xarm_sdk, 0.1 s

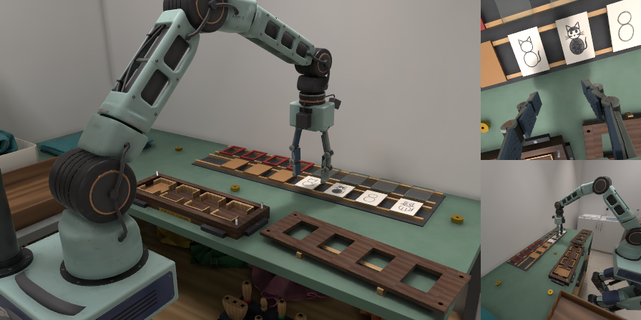R 596 -90 86, 1 0 -100, 0 -100 0, 70. Base. Camera -336 -601 512, 73 58 -35, 61 -79 -3
arm.set_servo_cartesian([596.2, -90.1, 85.9, -179.9, -0.7, -0.1])
arm.set_gripper_position(432)
base.move(0.0, 0.0, 0.0)

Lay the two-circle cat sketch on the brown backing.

arm.set_servo_cartesian([622.0, -138.0, 85.9, -179.9, -0.7, -0.1])
